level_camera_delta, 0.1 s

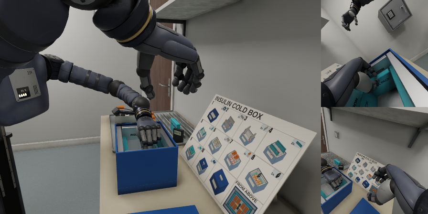R 9 65 364, 2 88 47, 85 -26 46, 44, tips 15 17 124, 21 76 125, 4 76 125, -13 76 121, -27 79 109. L -44 328 590, 12 86 -50, -22 52 83, 0, tips 16 -37 122, 16 -59 124, 7 -43 70, -10 -41 63, -21 -40 57. Base. Camera 435, 0 27 96, 100 -2 0

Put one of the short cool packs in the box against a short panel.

R500500499500500500499t500500499m500499500r500500500l500500500 L501494498500500500500t500496499i500504499m500500498r500500497l500500498 B500500500
